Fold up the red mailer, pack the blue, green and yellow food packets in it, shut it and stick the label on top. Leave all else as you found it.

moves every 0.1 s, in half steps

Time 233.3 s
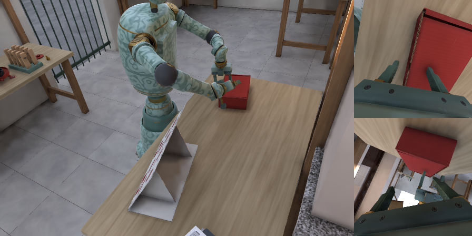C540 R546703550550541576420556522100e469636481 L542722585511599497595489472057e534681657

L493452514
L491452515500500502487e517472509
L491454515e517470509
L493456514e516468507
L497472510
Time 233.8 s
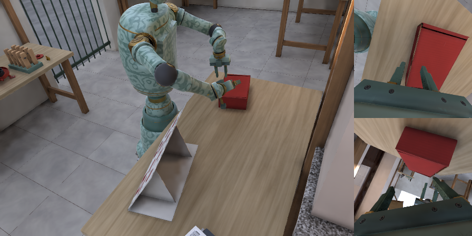C540 R546703550550541576420556522100e469636481 L540710588510599497596490472040e538673660

L498490504
hold
hold
hold
R500454500e482476493
R500410500e467452490
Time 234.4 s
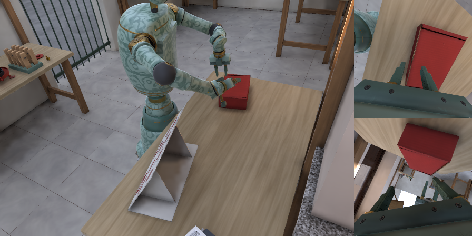C540 R546697550550541576420556522100e467634480 L540710589510599497596490472040e539672661

R498388502e468440494
R498390502e468440498
R500392502e468444500
R502392500e470452502
R500392500e470462502
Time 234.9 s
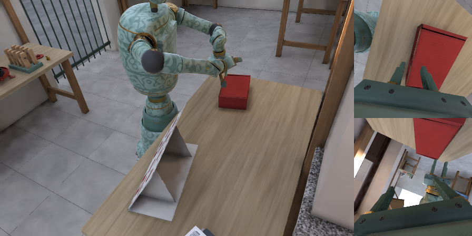C540 R546668550550541576420556522100e458619480 L540710589510599497596490472040e539672661

R500398502e472468502
R500436502500500502500e486480503
R500476500
R500498500
hold
